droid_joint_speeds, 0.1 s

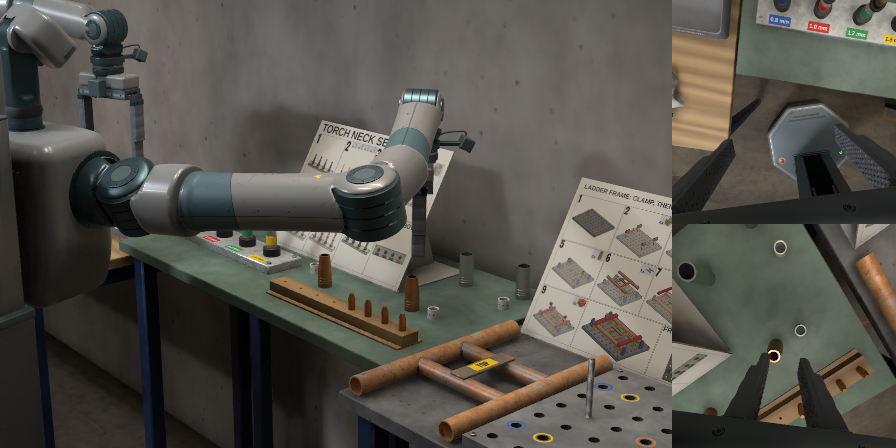R joints 124 83 -108 104 -82 104 -98, 461 -572 131, 0 1 -100, -87 -49 -1, 36. L joints 134 34 -99 128 129 -82 87, 384 119 241, 0 0 -100, 0 -100 0, 128. Torso joints 604. Base. Camera -1234 -1517 757, 80 53 -29, 55 -83 -1

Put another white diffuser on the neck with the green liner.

[-0.35, 0.15, -0.13, -0.09, -0.24, -0.39, -0.20, 0.72, 0.00, 0.00, 0.00, 0.00, 0.00, 0.00, 0.00, 0.00, 0.000, 0.000, 0.000, 0.00]
